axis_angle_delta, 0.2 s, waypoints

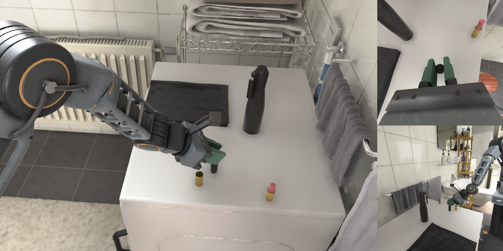R 539 -323 925, 43 -67 -60, -85 -53 -1, 18. Camera -19 -416 1551, 70 20 -69, 28 -96 0

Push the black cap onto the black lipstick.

position: 0.0 0.0 -0.4; gripper: 3.4
